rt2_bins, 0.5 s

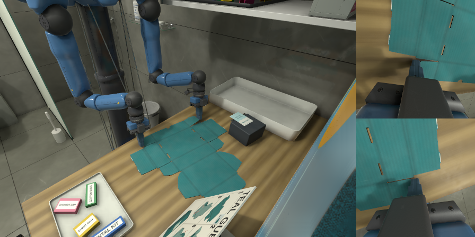R 405 -98 16, 25 -12 -96, -12 -99 10, 0. L 445 256 28, 24 -14 -96, -11 -99 12, 0. Base. Camera 1010 -358 668, -61 50 -62, 63 77 0

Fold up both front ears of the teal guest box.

0 128 128 128 128 128 128 255 122 75 149 113 130 128 255 128 128 128
